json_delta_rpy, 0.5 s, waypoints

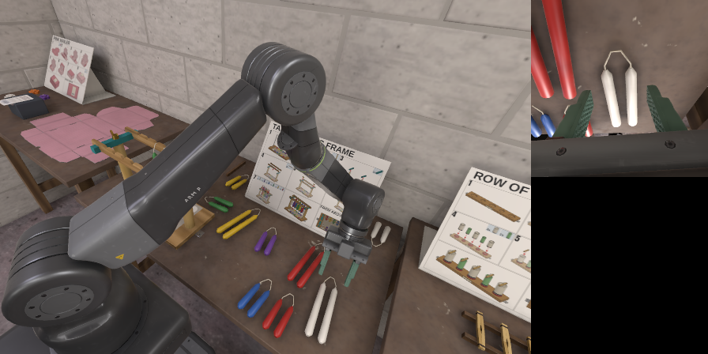R 463 -345 58, -42 -5 -91, 12 -99 0, 59. Base. Camera 35 -351 649, 69 39 -61, 54 -83 8

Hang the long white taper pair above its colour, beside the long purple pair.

{"arm": {"position": {"x": -9.4, "y": -0.8, "z": -41.9}, "rotation": {"roll": 0.0, "pitch": -0.2, "yaw": 0.0}}, "base": {"forward": 0.0, "left": 0.2, "turn_left": 0.0}}
